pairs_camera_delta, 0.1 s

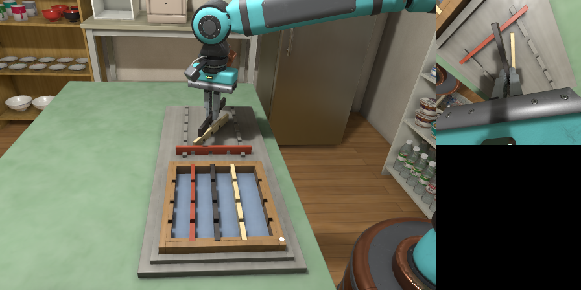R -15 -80 822, -3 84 55, -95 -20 26, 7. Camera 1264, 4 -84 -53

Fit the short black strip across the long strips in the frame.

position x=+8 y=+37 z=-57 rotation rx=+1.6 ry=-30.9 rz=-19.4 grip=-7
